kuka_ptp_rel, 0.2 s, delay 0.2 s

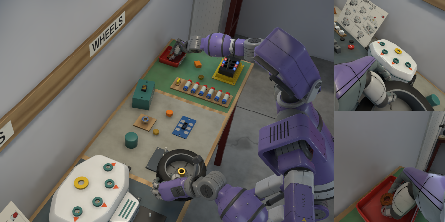R joints 74 65 -58 58 39 -42 103, 589 -623 879, 51 9 -86, 17 -99 0, 18, tips 15 24 124, 14 70 126, 7 45 63, -10 43 56. L joints -19 77 48 131 70 -50 96, 456 296 1058, 34 -72 -61, -77 -58 25, 23, tips 15 -29 123, 20 -64 125, 4 -69 125, -13 -69 121. Torso joints 440. Base. Camera 369 1076 2149, 9 -71 -70, -98 -19 7

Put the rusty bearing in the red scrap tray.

R: GRIP(32.3)
R: SET_thumb({thumb_x 0.2, thumb_y -10.1, thumb_z 0.0})
R: SET_index({index_x 1.0, index_y 9.2, index_z 0.0})
R: SET_middle({middle_x 0.0, middle_y -1.5, middle_z 5.6})
R: SET_ring({ring_x 0.0, ring_y -1.5, ring_z 5.1})
L: GRIP(7.9)
